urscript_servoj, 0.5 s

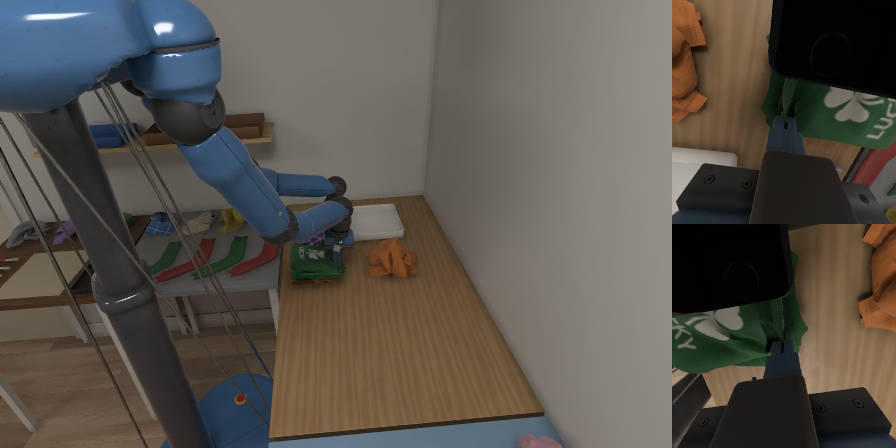R joints -27 22 54 8 -75 -38, 495 33 79, -2 14 -99, 89 -44 -8, 2. L joints -9 27 47 2 -80 -108, 544 132 78, -10 -1 -99, -89 45 9, 3. Torso joints 825. Camera -58 -892 895, 44 73 -53, 84 -54 -5
servoj([-0.4782, 0.3924, 0.9489, 0.1401, -1.3009, -0.6628]) # right
rq_move(250) # right
servoj([-0.1655, 0.4723, 0.8217, 0.0270, -1.3927, -1.8786]) # left
rq_move(247) # left
set_torso([0.825])

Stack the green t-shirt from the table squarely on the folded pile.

servoj([-0.4963, 0.4100, 0.9263, 0.0822, -1.3163, -0.6300]) # right
rq_move(212) # right
servoj([-0.1715, 0.4590, 0.8447, 0.0128, -1.3758, -1.8685]) # left
rq_move(212) # left
